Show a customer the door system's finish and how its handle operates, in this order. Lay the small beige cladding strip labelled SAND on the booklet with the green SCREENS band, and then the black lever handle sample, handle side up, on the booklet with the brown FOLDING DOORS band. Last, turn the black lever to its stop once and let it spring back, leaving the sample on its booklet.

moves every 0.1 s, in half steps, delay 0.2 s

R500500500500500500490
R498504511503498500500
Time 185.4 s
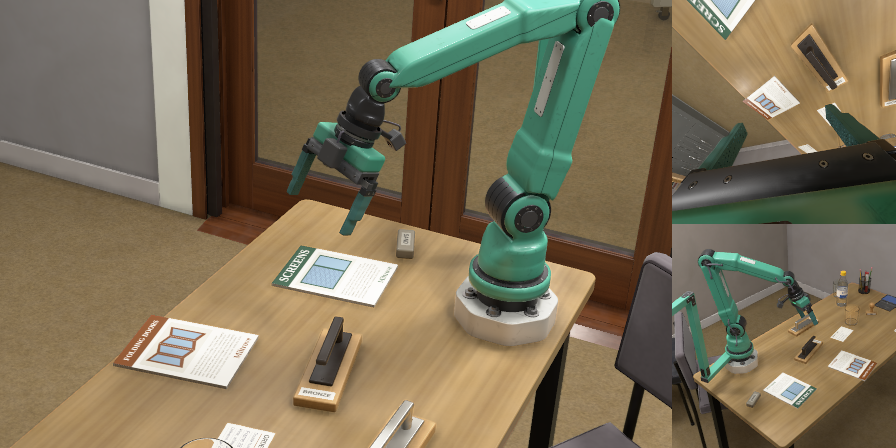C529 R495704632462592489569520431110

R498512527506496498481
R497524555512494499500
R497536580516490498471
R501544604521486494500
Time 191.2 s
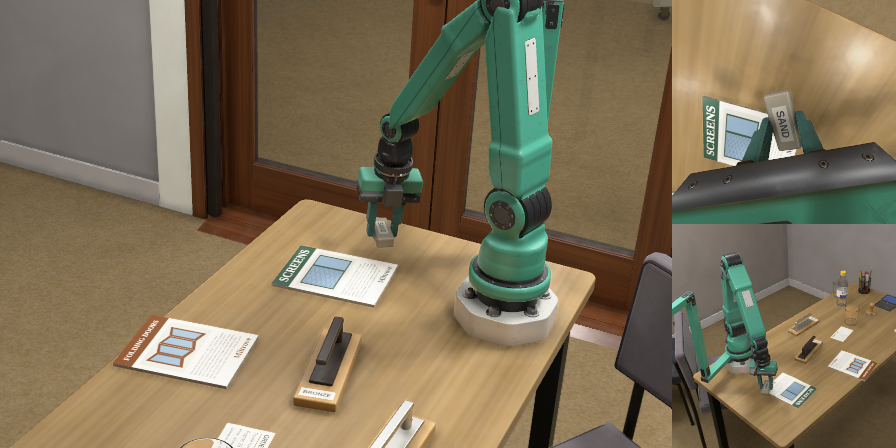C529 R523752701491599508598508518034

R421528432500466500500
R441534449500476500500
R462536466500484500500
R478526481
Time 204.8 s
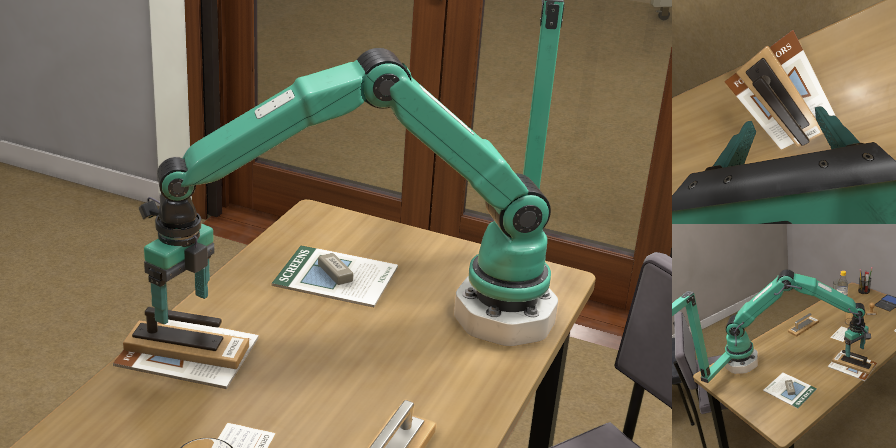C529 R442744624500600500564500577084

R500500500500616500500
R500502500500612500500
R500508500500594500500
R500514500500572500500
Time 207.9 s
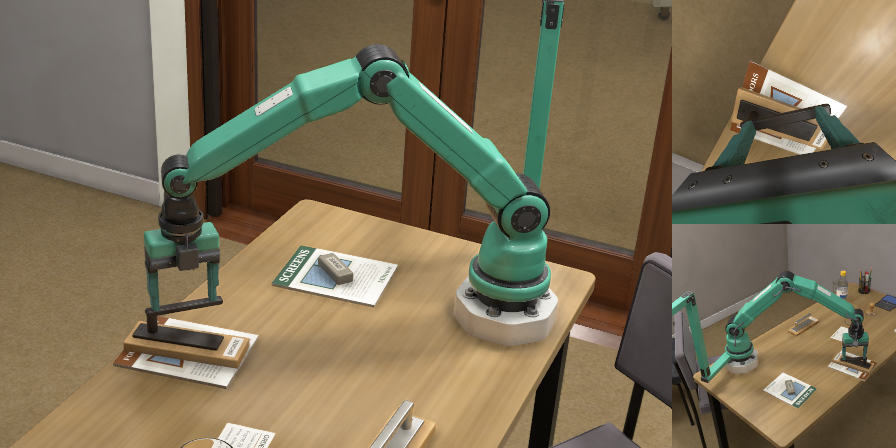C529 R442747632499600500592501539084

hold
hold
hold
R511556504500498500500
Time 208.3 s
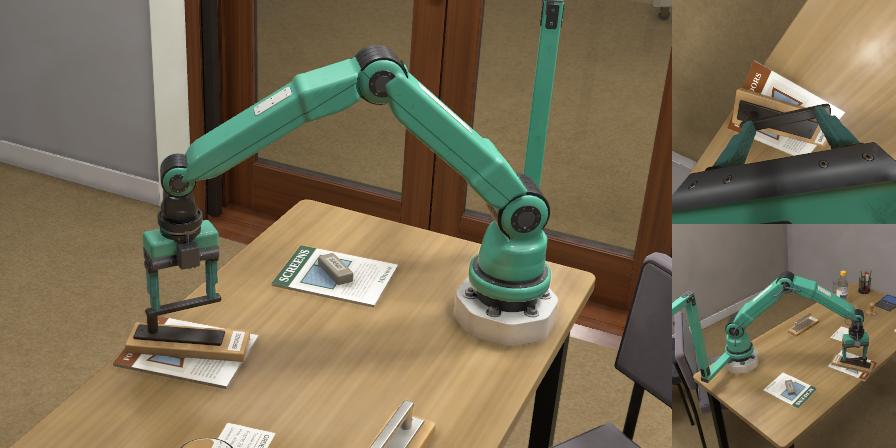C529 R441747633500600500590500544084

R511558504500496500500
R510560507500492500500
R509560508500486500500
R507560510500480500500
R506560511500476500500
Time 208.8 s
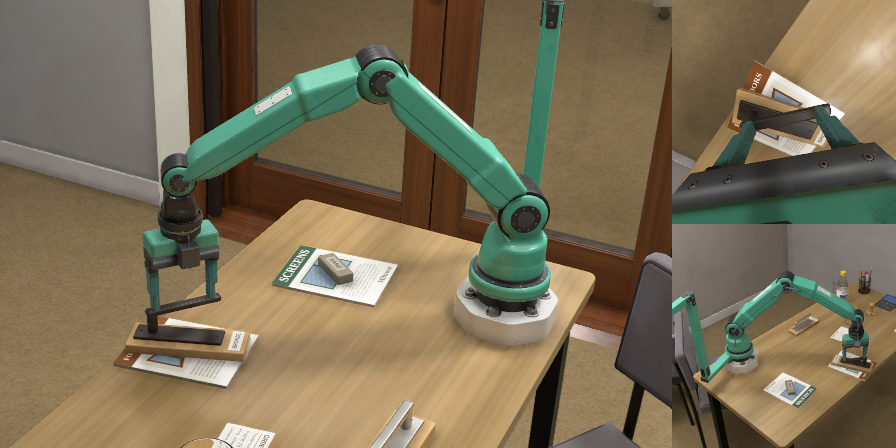C529 R441747633499600500589501545084

R506560511500478500500
R507560510500480500500
R509560508500484500500
R509560506500488500500
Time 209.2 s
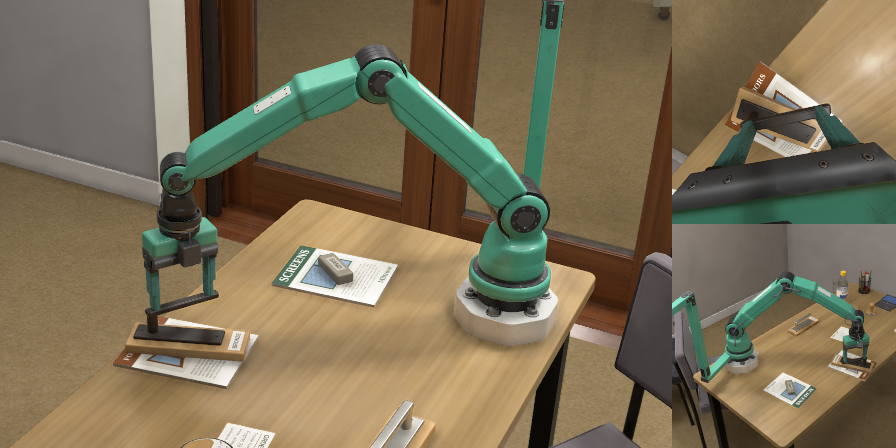C529 R441747634499600500584501554084

R509560506500492500500
hold
hold
hold
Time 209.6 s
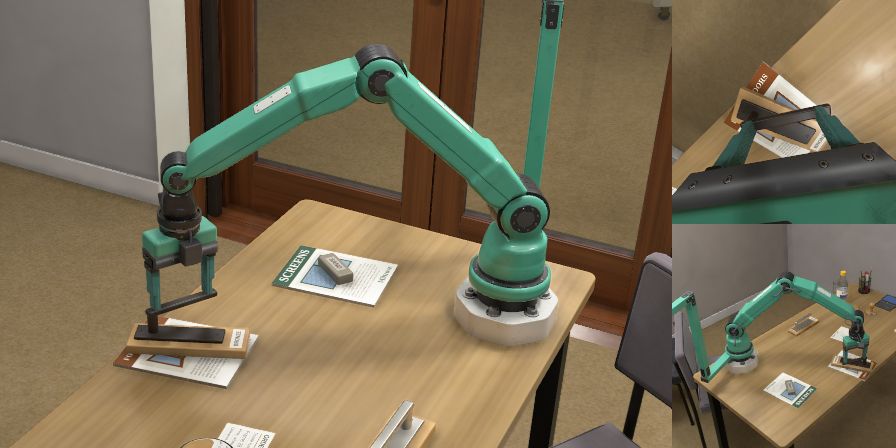C529 R440747635498600500581502558084

R513558498500512497500
R517558492500526497500
R519556486500538497500
R519556486500544497500
R518554484500546497500
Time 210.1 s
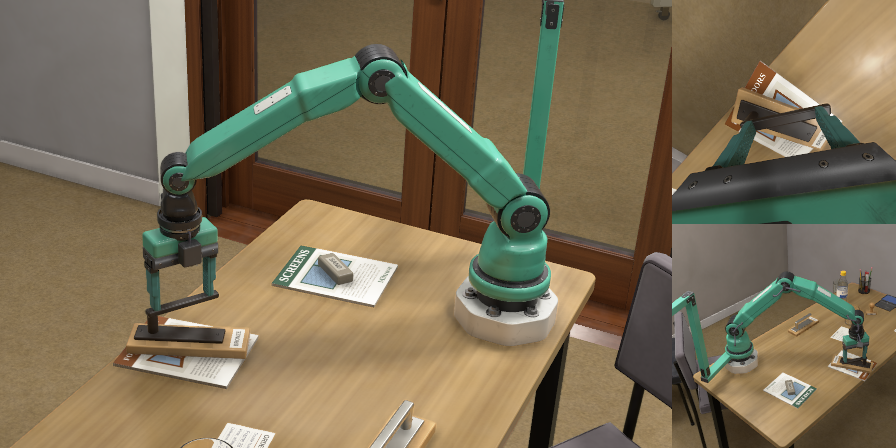C529 R441747634499600500586501551084

R517554482499548498500
R515552484500548500500
R514552482500548500500
R512552483500548500500
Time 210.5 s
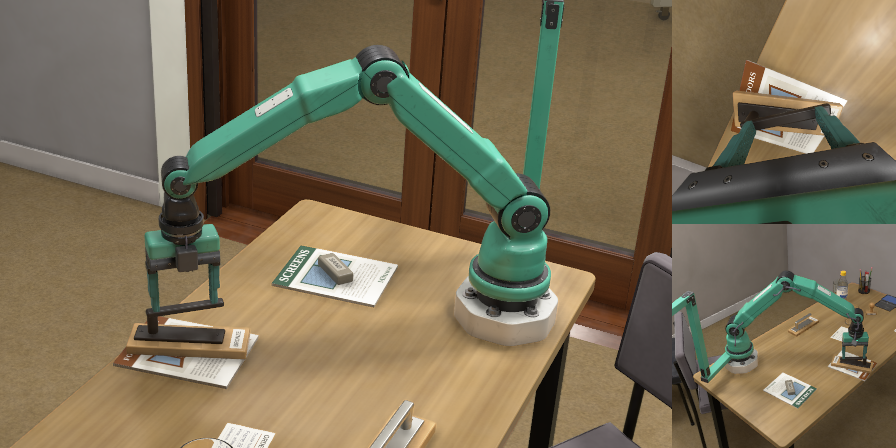C529 R442747630500600500596500528084

R511550484500546500500
R507540490500534500500
R504528495500520500500
R500514497500510500500
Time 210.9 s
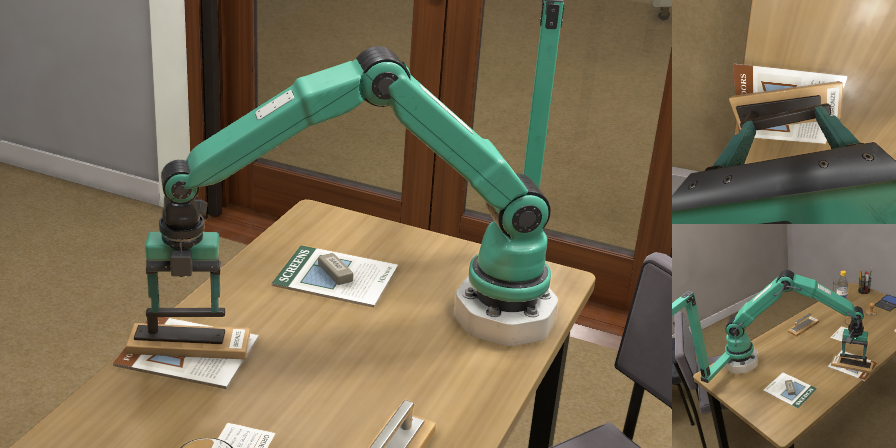C529 R443747627500600500600500502084

R497502500
R498500501
R498500501
hold
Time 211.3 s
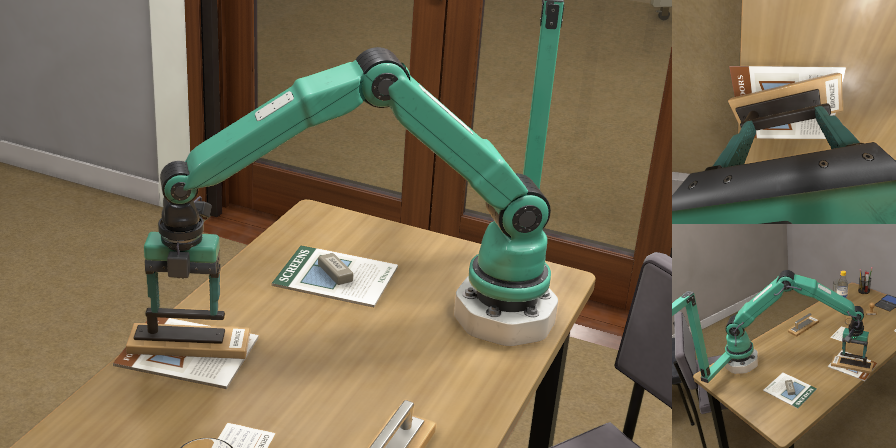C529 R443747626500600500600500496084

hold
R497486500500500503500
R497472500499500508500
R497456500496500518500
R500450500495500526500
R504442502492500533500
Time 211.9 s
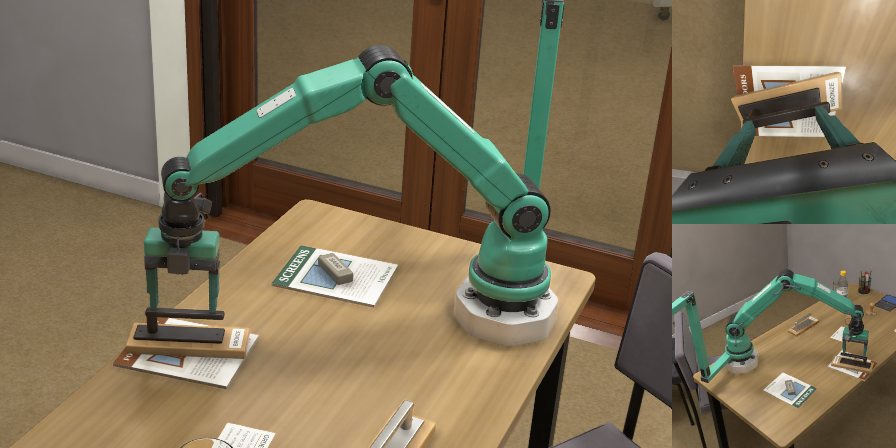C529 R442744626496600499600504496084

R507438502493500538500
R511438502493500538500
R514446502494500535500
R514456502493500528500
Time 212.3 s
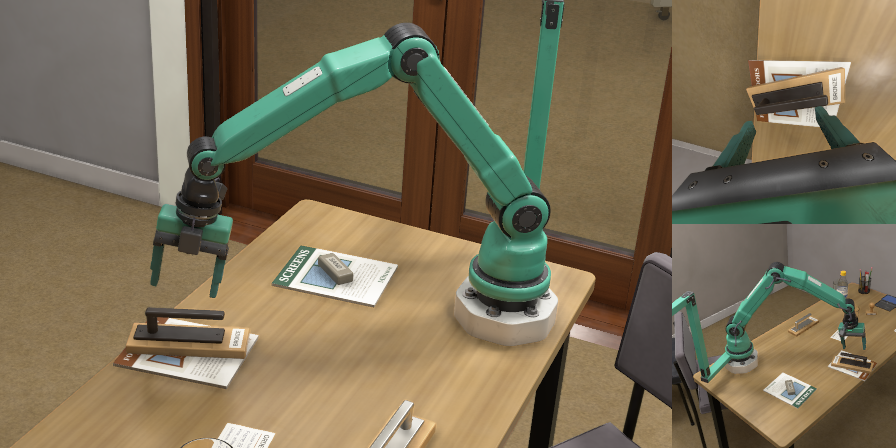C529 R443735627479598496598520495084

R511468502496500521500
R507480502
hold
hold
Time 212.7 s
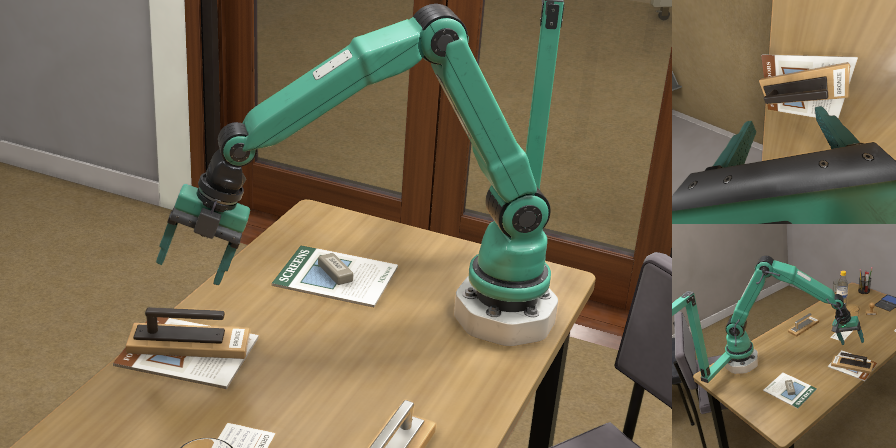C529 R445728627465593493594535494084

hold
hold
hold
hold
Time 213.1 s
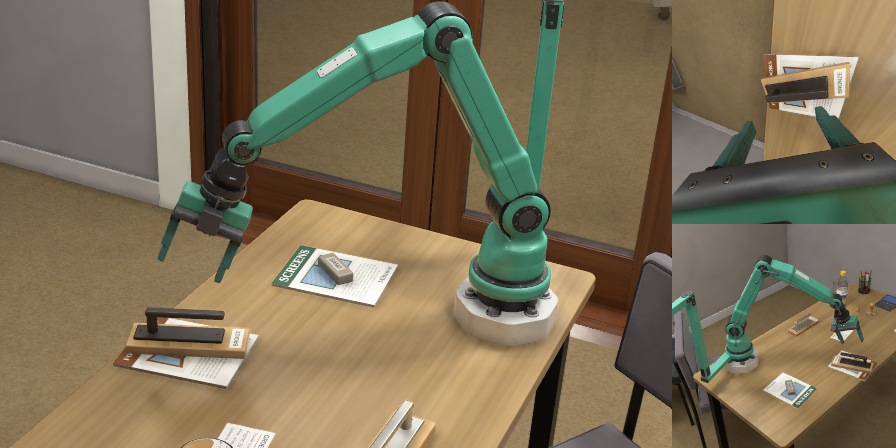C529 R445728627464593492593536494084

hold
hold
hold
hold
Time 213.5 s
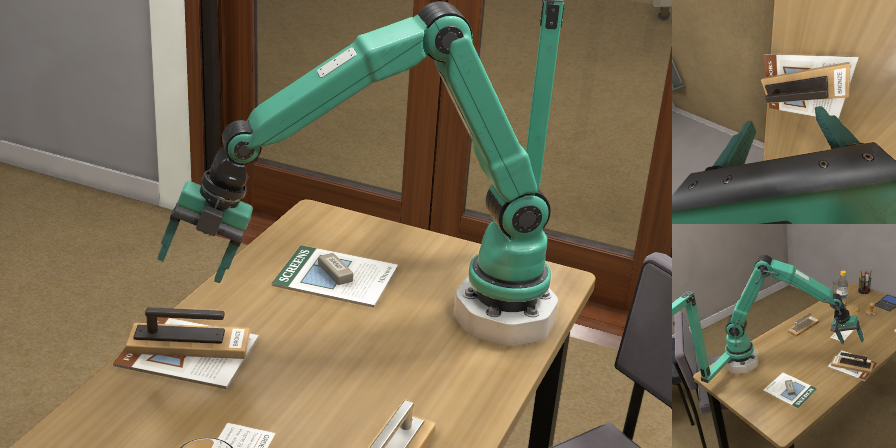C529 R445728627464593492593536494084

done
